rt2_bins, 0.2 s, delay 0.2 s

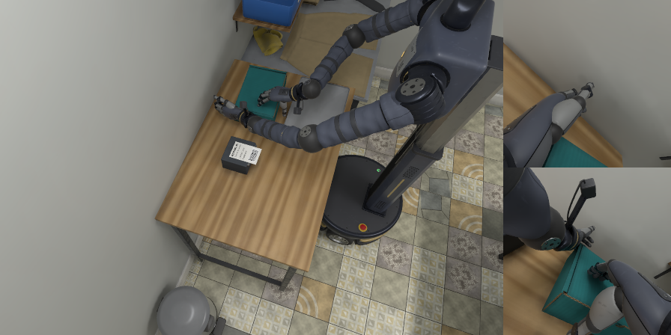R 532 89 83, 23 1 -97, 97 5 23, 96, tips 15 -12 123, 21 105 124, 4 107 125, -12 107 122, -28 105 102. L 729 98 89, 44 -89 -12, -84 -46 29, 0, tips 64 -96 80, 23 -81 105, 5 -84 111, -13 -79 106, -32 -68 91. Base. Camera 258 923 1217, 19 -42 -89, -92 -39 -1

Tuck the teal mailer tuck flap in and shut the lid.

0 127 128 141 128 128 129 0 128 128 128 128 128 128 128 128 128 128 128 128 128 128 128 126 139 140 133 126 128 255 128 128 128 128 128 128 128 128 128 128 128 128 128 128 128 128 128 128
